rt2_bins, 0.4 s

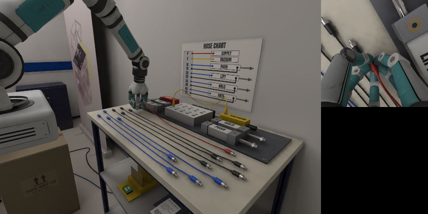R 596 255 36, -1 21 -98, 5 -98 -21, 15, tips 0 -18 144, 11 -4 146, 8 10 146, -9 12 145, -14 -4 146. Base. Camera 130 -552 324, 59 75 -30, 79 -62 -1

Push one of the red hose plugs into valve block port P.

0 129 115 152 125 128 132 252 128 141 119 110 134 112 117 113 112 139 113 114 147 134 112 128 128 128
